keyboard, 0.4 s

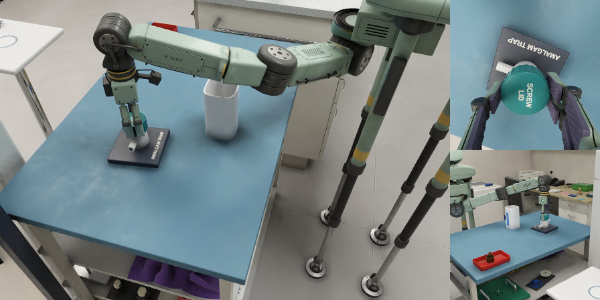R -235 650 712, 0 100 0, 21 0 -98, 59. Base. Camera 748, 0 73 69, 100 0 0

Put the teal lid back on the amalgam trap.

> a1 s1 z14
